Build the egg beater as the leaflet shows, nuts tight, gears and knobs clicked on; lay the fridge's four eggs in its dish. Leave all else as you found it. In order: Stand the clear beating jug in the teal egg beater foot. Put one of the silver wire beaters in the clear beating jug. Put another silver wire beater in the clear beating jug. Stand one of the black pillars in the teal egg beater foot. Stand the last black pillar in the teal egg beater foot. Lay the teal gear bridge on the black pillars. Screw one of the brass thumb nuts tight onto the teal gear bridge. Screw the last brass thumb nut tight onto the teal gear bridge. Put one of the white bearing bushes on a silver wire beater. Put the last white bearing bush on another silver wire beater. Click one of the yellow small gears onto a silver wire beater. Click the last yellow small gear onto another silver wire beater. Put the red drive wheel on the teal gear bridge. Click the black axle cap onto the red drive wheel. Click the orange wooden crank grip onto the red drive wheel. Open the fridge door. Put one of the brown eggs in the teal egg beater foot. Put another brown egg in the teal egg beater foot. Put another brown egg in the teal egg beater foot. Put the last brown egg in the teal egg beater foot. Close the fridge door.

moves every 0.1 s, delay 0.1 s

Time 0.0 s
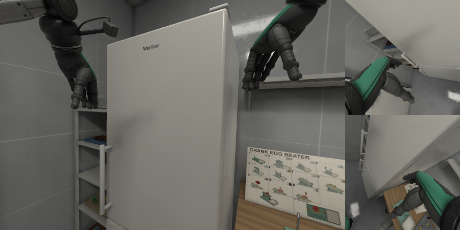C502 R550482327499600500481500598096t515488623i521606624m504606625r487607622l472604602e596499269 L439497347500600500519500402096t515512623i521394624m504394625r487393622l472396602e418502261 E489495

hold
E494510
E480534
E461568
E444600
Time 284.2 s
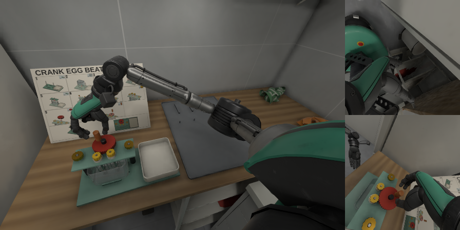C539 R443582325500600500403500476037t515521624i524572625m506573625r490541564l479539559e544563328 L419664247555481582494402482096t515512623i521394624m504394625r487393622l472396602e450600163 E466536

R500497500t500501500r500499501
R500493500
R500490500
R500487500
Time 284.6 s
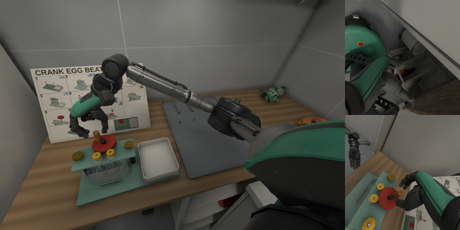C540 R443580325500600500403500476036t515521624i524572625m506573625r490540566l479539560e543563328 L419664247555481582494402482096t515512623i521394624m504394625r487393622l472396602e450600163 E466536

R500486500
R500485500
R500489500
R500494500
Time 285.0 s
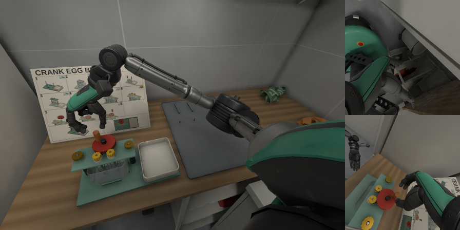C539 R443574326500600500403500476036t515522624i524572625m506573625r490540566l479539560e542560329 L419664247555481582494402482096t515512623i521394624m504394625r487393622l472396602e450600163 E466536

hold
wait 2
R500498500 L500498500
R500493500e498496498 L500493500e500494500
R500486500e498491495 L499486501e501488501
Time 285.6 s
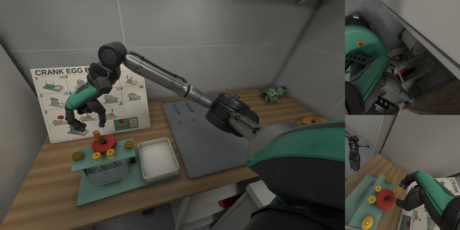C540 R443573326500600500403500476036t515522624i524572625m506573625r490540566l479539560e542560329 L419664247555481582494402482096t515512623i521394624m504394625r487393622l472396602e450600163 E466536

R500479499e498484494 L499479501e501482501
R501475499501500500500e497481494 L500476500e502479499
R501472500e497479495 L501473499e502477497
R500475500e498479495 L501475500e501478498
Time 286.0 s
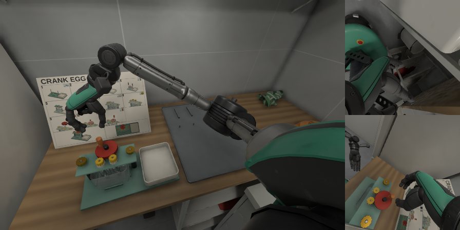C538 R441573327500600501403500476036t515522624i524572625m506573625r490540566l479539560e539561329 L417663249554481582494402482096t515512623i521394624m504394625r487393622l472396602e450601165 E466536

R500479500e499479495 L500478500e500479500
R500481500e500480495 L500480500e500479501
R500479501e499479496 L500479500e500479501
R500479500e499479496 L501479500e501479501
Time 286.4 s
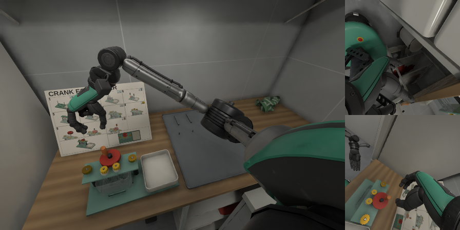C537 R440573329500600501403500476036t515522624i524572625m506573625r490540566l479539560e537563329 L416663251554481582494402482096t515512623i521394624m504394625r487393622l472396602e449602167 E466536

R500479500e499480496 L501479500e501479501
R500480500e499480496 L500479500e500479501
R500479500e499480497 L500479500e500479500
R500480500e499481497 L500480499e500479501
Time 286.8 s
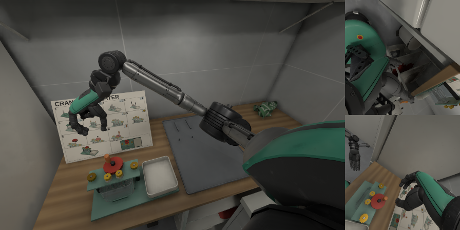C537 R439573331500600501403500476036t515522624i524572625m506573625r490540566l479539560e535562329 L415664253554481582494402482096t515512623i521394624m504394625r487393622l472396602e448601168 E466536

R500480500e499481497 L500480499e500479501
R500480500e499481497 L500480500e500479501
R500482500499500500500e498482497 L500481500e500480502
R500486500e499485496 L501485500e500481504
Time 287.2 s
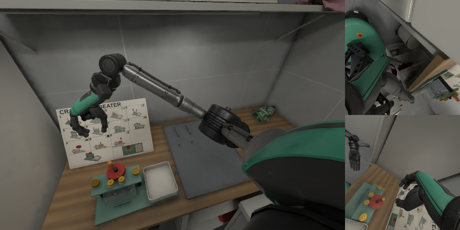C536 R438574332500600501403500476036t515522624i524572625m506573625r490540566l479539560e534565329 L414665254554481582494402482096t515512623i521394624m504394625r487393622l472396602e447603170 E466536

R500491500e499491497 L500491500e500487504
R500497500
hold
hold
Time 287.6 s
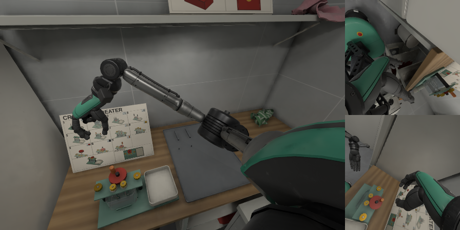C536 R438577333500600500403500475036t515522624i524572625m506573625r490540566l479539560e533567328 L414667254554481582494402481096t515512623i521394624m504394625r487393622l472396602e447604172 E466536

hold
hold
R496500514498503503500t500496500i500504500m501504500 L505486501504499498500t500495501i500505501m500505500r500505500l500503502
R491501528496507507500 L511472503509498496500t500490501i500510501m500511500r500511500l500508504
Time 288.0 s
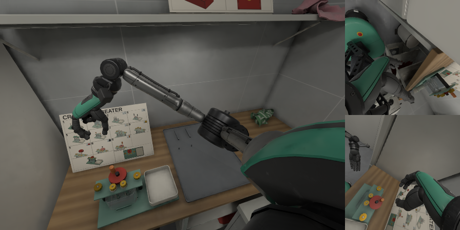C536 R438576333500600500403500476036t515522624i524572625m506573625r490540566l479539560e533567328 L414667254554481582494402482096t515512623i521394624m504394625r487393622l472396602e447604171 E466536

R482499539492511513500 L519459508514498492500t500489501i500512501m500512500r500512500l500509504e519496490
R473496540490513519500 L527450514518499488500t500487500i500512500m500512500r500512500l501508504e517495489
R465491532488514522500 L532447519520500485500t500488500i500511500m500512500r500512500l501506503e513494489
R460487520487513523500 L534447522521501483500t500486500i500506500m500504500r500506500l500506502e508495492
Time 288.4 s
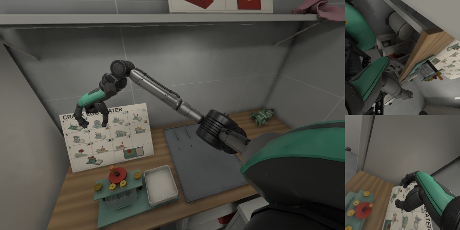C536 R430576346482598491402482490043t515518624i524576625m507577625r490540566l479539560e532569327 L421651257549462578485408465076t515499624i521408626m504407625r488407622l472405607e454602167 E466536

R456482506485512524500 L534447523522502482500t500498500i500501500m500501500r500501500e507498498
R454480495483511524500 L535447523522503481500t500496500i500502500m500502500r500502500l500504500e505501502
R456478486482509523500 L534447524523505480500t501478497i500513499m500509499e500503505
R458476480481508523500e483512485 L532447523523506480500t500501500i500501500m500502500r500502500l499497499e499506510
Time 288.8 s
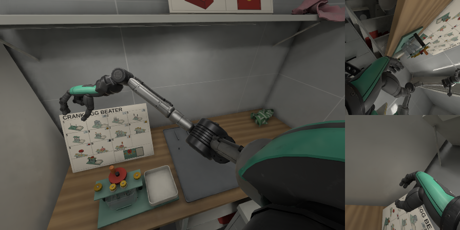C536 R414570350454586478411455510044t515518624i524576625m507577625r490540566l479539560e524574322 L433631265539434564466425443062t515490625i521414626m504412625r488413622l473414610e457601166 E466536

R461475476480507523500e490507491 L530447521523507480500m500499500l499497499e499507514
R465476474479506521500e492506492 L529447519523508481500i500494500m500498500l500501500e505509520
R471476473478505520500e488511486 L526448517523509481500l499497499e510510525
R476477473477505519500e485516479 L523451513521510482500e514509526
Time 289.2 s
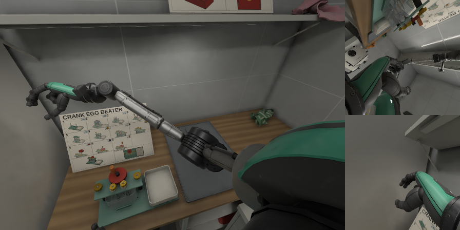C536 R394558340425555462434435537044t515518624i524576625m507577625r490540566l479539560e518577317 L447605273518407531441465427058t515489625i521416626m504415625r488415622l474418611e458604171 E466536

R481478475477505518500e489515480 L516464503513510485500
R486480478477506517500e491514481 L508480492503508489500l499495498
R492483482477506516500e493516479 L497501484492504496500
R496487486477506515500e494516479 L490515481486500502500
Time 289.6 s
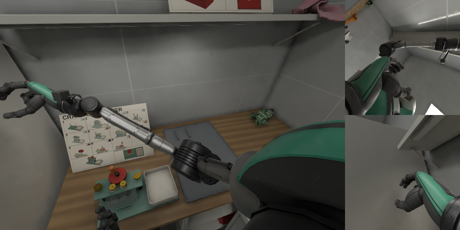C536 R385548330413520456454438563044t515518624i524576625m507577625r490540566l479539560e513583309 L453590274499401511428493431060t515491625i521416625m504416625r488415622l473417611e462605176 E466536

R500491491481506512500e500510489 L491514487489499504500
R502492493485504509500e512491518 L496506495
R505497500487505507500e516482530 Ll500501500
R508504507486507506500e512492516 Ll499496498
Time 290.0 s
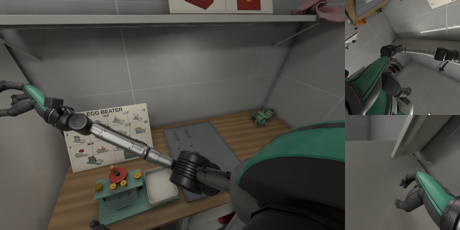C536 R385542325408492461469451582044t515518624i524576625m507577625r490540566l479539560e514585308 L450594270502403524428482433060t515491625i521416625m504416625r488415622l473417611e461602169 E466536

R511506507484508506500 Ll499495498
R515511507482509506500 Ll499494498
R521519511481512504500
R529529516481515502500 Ll500501500
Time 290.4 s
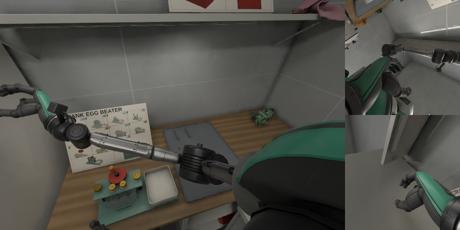C536 R389544329406476475483470594044t515518624i524576625m507577625r490540566l479539560e518586309 L450594270502403524428482433060t515491625i521416625m504416625r488415622l474417611e461602168 E466536

R535538520482516499500 Ll499497499
R539545521485515495500 Ll499495498
R540548520489514492500 Ll498494498
R540548516493513489500 Ll499495498
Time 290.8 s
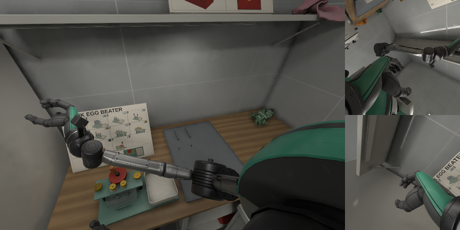C536 R402560337403475502503494600044t515518624i524576625m507577625r490540566l479539560e528595303 L450594270502403524428482433060t515491625i521416625m504416625r488415622l474418611e461602168 E466536

R540547512495511487500
R537543509497509487500
R530535507499507488500
R520523505500505492500
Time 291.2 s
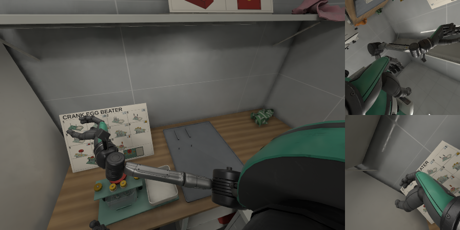C536 R419580343402493519519501598044t515518624i524576625m507577625r490540566l479539560e542600300 L450594270502403524428482433060t515491625i521416625m504416625r488415622l474417611e461602168 E466536

R510511502500502496500
hold
hold
hold
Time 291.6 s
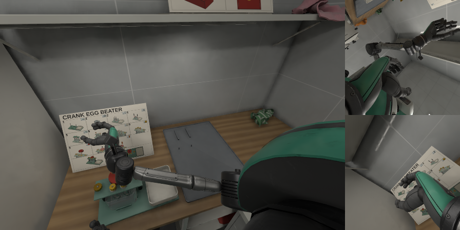C536 R424587345403500523523500597044t515518624i524576625m507577625r490540566l479539560e547600299 L450594270502403524428482433060t515491625i521416625m504416625r488415622l474417611e461602168 E466536

hold
E501499
E516496
E544489
E578482
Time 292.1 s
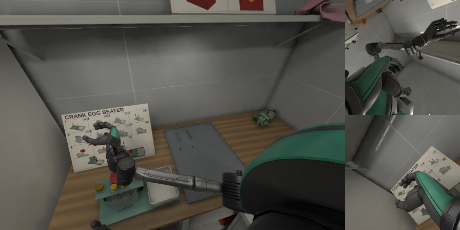C536 R425587345403500524524500597044t515518624i524576625m507577625r490540566l479539560e548600299 L450594270502403524427482434060t515491625i521416625m504416625r488415622l474417611e460602168 E467536

E602476
E609474
E595478
E563485
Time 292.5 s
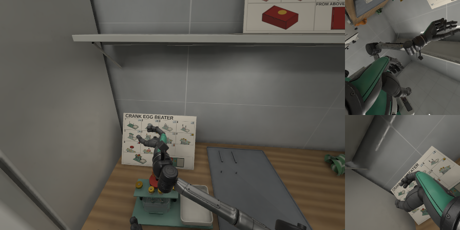C530 R479589365421500561561500579044t515518624i524576625m507577625r490540566l479539560e572602273 L471596286512403521407482469060t515491625i521416625m504416625r488415622l474417611e439604189 E491530

hold
hold
hold
hold
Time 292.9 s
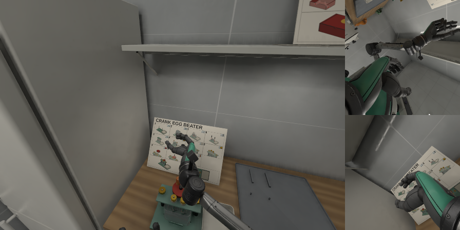C528 R501590367432500573573500568044t515518624i524576625m507577625r490540566l479539560e578603261 L481597290515403519403482484060t515491625i521416625m504416625r488415622l474417611e433605199 E500528

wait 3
B499501499
B498503498
B496506496
B494508494
B492511491
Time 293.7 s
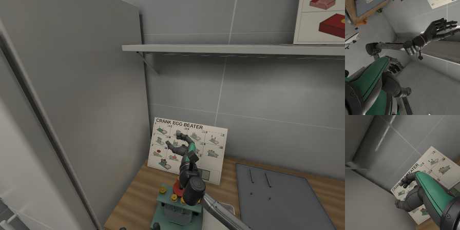C528 R501590367432500573573500568044t515518624i524576625m507577625r490540566l479539560e577603260 L481597290515403519403482484060t515491625i521416625m504416625r488415622l474417611e433605199 E500528

B491513489
B489516488
B487518486
B486521484
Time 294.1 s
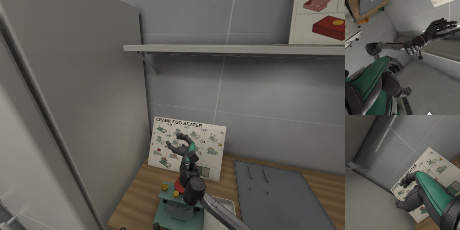C528 R501590367432500573573500568044t515518624i524576625m507577625r490540566l479539560e578603260 L481597290515403519403482484060t515491625i521416625m504416625r488415622l474417611e433605199 E500528

B485523482
B483525481
B481527480
B480529478
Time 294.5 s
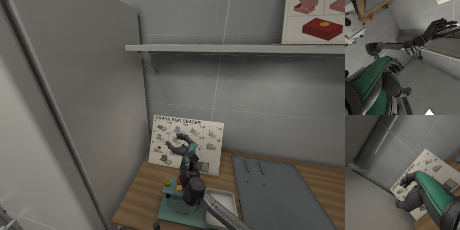C528 R501590367432500573573500568044t515518624i524576625m507577625r490540566l479539560e578603260 L481597290515403519403482484060t515491625i521416625m504416625r488415622l474417611e433605199 E500528

B479531476
B478533474
B476535474
B475536473
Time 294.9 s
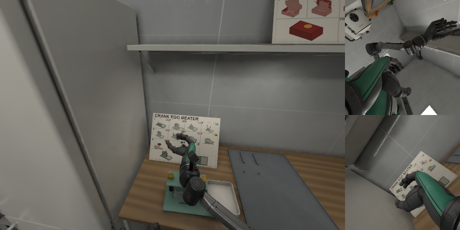C528 R501590367432500573573500568044t515518624i524576625m507577625r490540566l479539560e578603261 L481597290515403519403482484060t515491625i521416625m504416625r488415622l474417611e433605199 E500528

B475537471
B474539470
B473540469
B472541469
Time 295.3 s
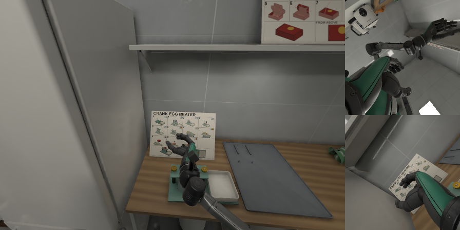C528 R501589367432500573573500568044t515518624i524576625m507577625r490540566l479539560e576603258 L481597290515403519403482484060t515491625i521416625m504416625r488415622l474417611e431605199 E500528

B472542468
B471544467
B471544466
B470544466
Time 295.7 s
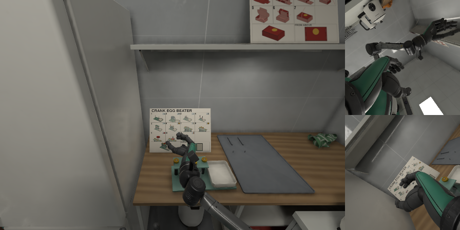C528 R501590367432500573573500568044t515518624i524576625m507577625r490540566l479539560e576603258 L481597290515403519403482484060t515491625i521416625m504416625r488415622l474417611e431605199 E500528

B470544466
B470545466
B471545466
B470545466
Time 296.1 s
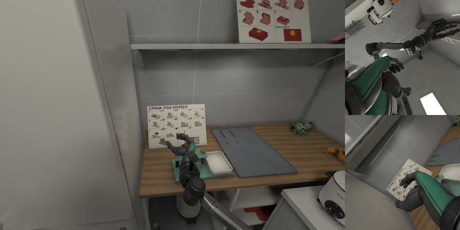C528 R501589367432500573573500568044t515518624i524576625m507577625r490540566l479539560e578603261 L481597290515403519403482484060t515491625i521416625m504416625r488415622l474417611e433605200 E500528

B470544466
B471544467
B471543467
B471543467
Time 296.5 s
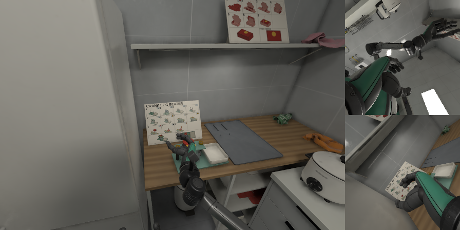C528 R501589367432500573573500568044t515518624i524576625m507577625r490540566l479539560e578603261 L481597290515403519403482484060t515491625i521416625m504416625r488415622l474417611e434605200 E500528

B472542468
B473541469
B474539470
B474538471
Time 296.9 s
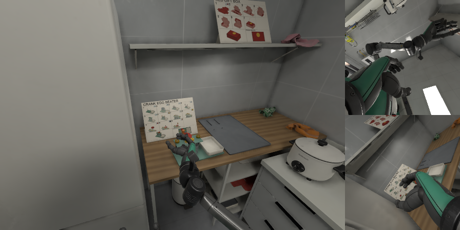C528 R501589367432500573573500568044t515518624i524576625m507577625r490540566l479539560e578603261 L481597290515403519403482484060t515491625i521416625m504416625r488415622l474417611e433605200 E500528

B475537472
B476535473
B477533474
R500500501 B478532476
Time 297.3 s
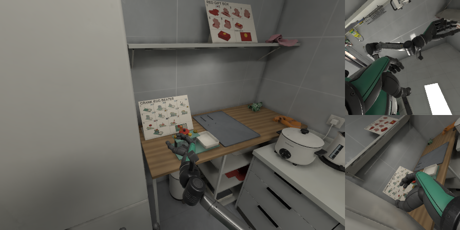C528 R501589367432500573573500568044t515518624i524576625m507577625r490540566l479539560e578603261 L481597290515403519403482484060t515491625i521416625m504416625r488415622l474417611e433605200 E500528

B480530477
B481528479
B482526480
B484524482
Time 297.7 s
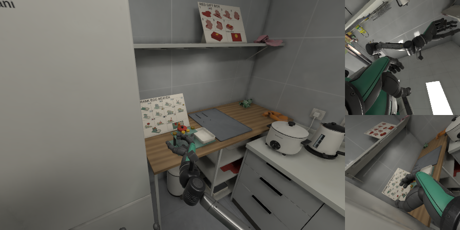C528 R501589367432500573573500568044t515518624i524576625m507577625r490540566l479539560e577603259 L481597290515403519403482484060t515491625i521416625m504416625r488415622l474417611e432605199 E500528

B486521483
B487519485
B488517487
B490514489
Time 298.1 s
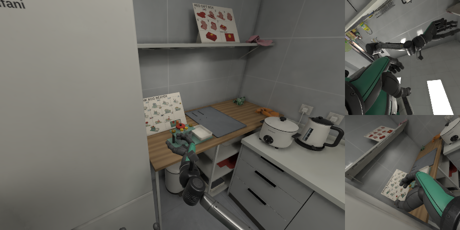C528 R501589367432500573573500568044t515518624i524576625m507577625r490540566l479539560e578603261 L481597290515403519403482484060t515491625i521416625m504416625r488415622l474417611e434605200 E500528

B492512491
B493509493
B495507495
B497504497
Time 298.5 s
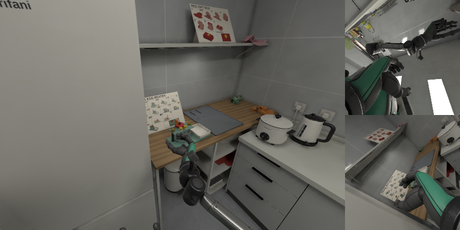C528 R501589367432500573573500568044t515518624i524576625m507577625r490540566l479539560e578603261 L481597290515403519403482484060t515491625i521416625m504416625r488415622l474417611e434605200 E500528

hold
B498503502
B496507506
B493512510
